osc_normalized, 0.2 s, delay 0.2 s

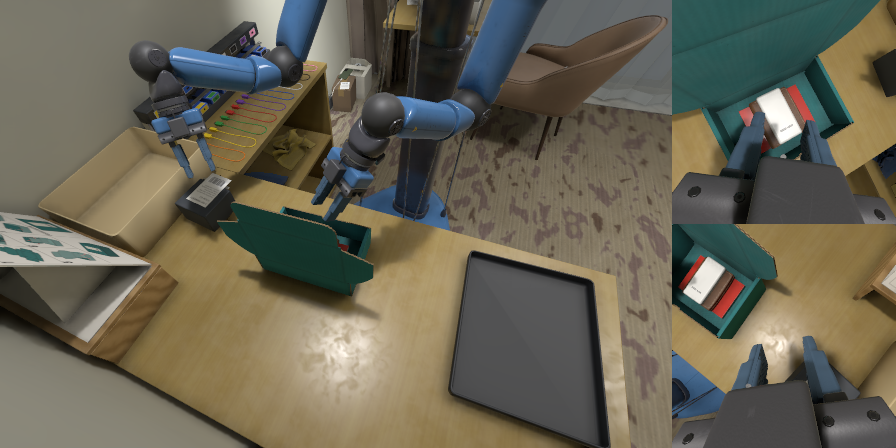R 632 -264 1065, 29 40 -87, 84 -54 3, 40. L 560 30 1027, 50 -32 -80, -41 -91 10, 40. Base. Camera 873 312 1543, -45 -37 -81, -55 83 -8

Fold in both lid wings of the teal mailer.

[0.098, 0.187, -0.043, -0.019, 0.010, 0.385, 0.15, -0.004, 0.348, -0.017, -0.055, -0.121, -0.329, 0.14, 0.000, 0.000, 0.000]
